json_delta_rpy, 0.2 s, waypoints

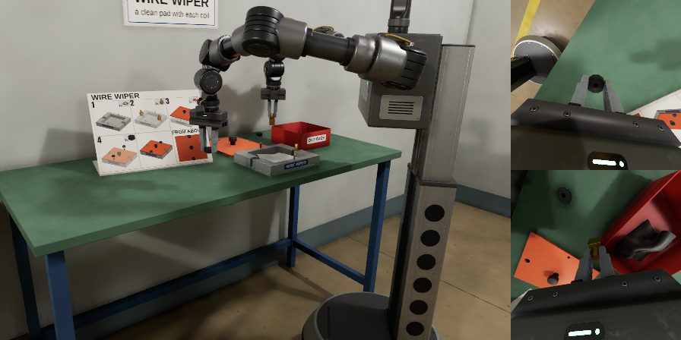R 487 -479 128, 0 -1 -100, -98 -20 0, 13. L 614 196 137, 0 0 -100, 97 -26 0, 27. Base. Camera 290 1439 481, 13 -94 -31, -99 -15 2

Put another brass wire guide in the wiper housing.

{"right": {"position": {"x": 1.7, "y": 63.9, "z": 0.1}, "rotation": {"roll": 0.7, "pitch": 0.3, "yaw": 5.0}, "grip": 0.00}, "left": {"position": {"x": 6.2, "y": 24.1, "z": 0.3}, "rotation": {"roll": 0.1, "pitch": -0.1, "yaw": 0.1}, "grip": 0.00}, "base": {"forward": 0.3, "left": 0.0, "turn_left": 0.0}}
